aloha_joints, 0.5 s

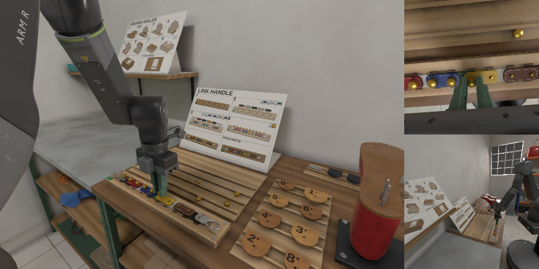R joints -7 41 104 0 35 34, 475 -13 49, 0 0 -100, -45 -89 0, 14. Torso joints 460. Base. Camera 42 -203 381, 93 15 -35, 15 -99 -1
[-0.126, 0.720, 1.817, 0.001, 0.604, 0.596, 0.13, 0.460, 0.000, 0.000, 0.000]

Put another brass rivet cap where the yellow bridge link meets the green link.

[-0.126, 0.740, 1.817, 0.002, 0.583, 0.596, 0.26, 0.460, 0.000, 0.000, 0.000]
